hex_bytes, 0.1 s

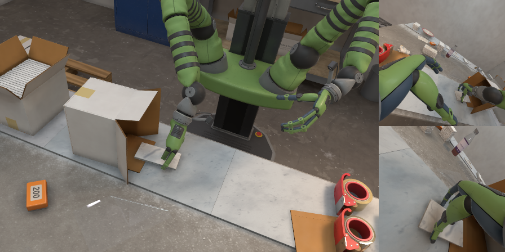R 17 845 743, -22 97 8, -28 2 -96, 53, tips 14 -12 142, 15 76 143, 7 37 66. L 370 628 789, -89 44 9, 7 -6 100, 118, tips 15 27 141, 23 -110 144, 6 -110 144. Camera 1661, 8 67 73, 99 -11 0

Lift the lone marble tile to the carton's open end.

7FB8027FA7FF7FE8128B58027E08037FE80F800800800800800800800800800800000800800800800800800800800800
